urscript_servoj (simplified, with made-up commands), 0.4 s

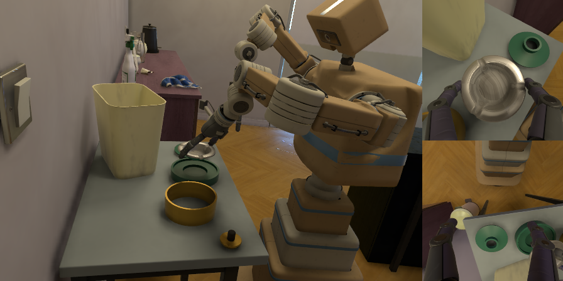R joints 135 2 -104 99 -70 38 99, 341 -60 141, 0 0 -100, 0 100 0, 126, tips 0 -74 146, 0 74 147. L joints 108 34 -92 114 -65 -9 -139, 469 116 94, 43 -36 -83, -64 -77 1, 110, tips 0 65 146, 0 -62 147. Torso joints 375. Base. Camera 459 1015 503, -3 -92 -38, -99 -1 10
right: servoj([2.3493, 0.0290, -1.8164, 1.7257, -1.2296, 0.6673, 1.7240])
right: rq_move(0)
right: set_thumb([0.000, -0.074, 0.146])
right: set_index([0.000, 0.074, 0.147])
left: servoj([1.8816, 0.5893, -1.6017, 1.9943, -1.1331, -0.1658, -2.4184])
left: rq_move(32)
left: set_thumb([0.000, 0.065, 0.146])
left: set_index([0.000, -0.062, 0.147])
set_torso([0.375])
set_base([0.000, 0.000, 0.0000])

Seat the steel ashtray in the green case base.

right: servoj([2.3460, 0.0293, -1.8169, 1.7280, -1.2282, 0.6639, 1.7260])
left: servoj([1.8001, 0.5897, -1.6600, 1.9890, -1.0607, -0.2514, -2.4767])
left: rq_move(61)
left: set_thumb([0.000, 0.055, 0.149])
left: set_index([0.000, -0.047, 0.149])
set_torso([0.376])
